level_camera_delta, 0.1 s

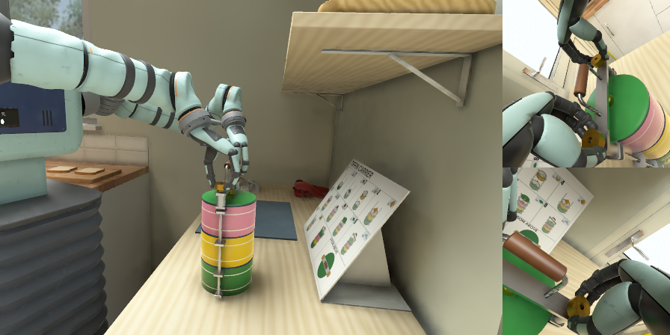R -55 140 545, 0 100 0, 92 0 -40, 19, tips 11 24 104, 20 56 106, 5 56 105. L -32 140 689, 0 100 -1, -44 1 90, 19, tips 14 -24 104, 21 -55 105, 4 -56 105. Base. Camera 1259, 1 19 98, 100 -4 0

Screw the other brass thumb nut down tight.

R500499498500500500502t500500499i500503500m500501500 L499500498500500500502t499501500i500499500m500497500 B500500500
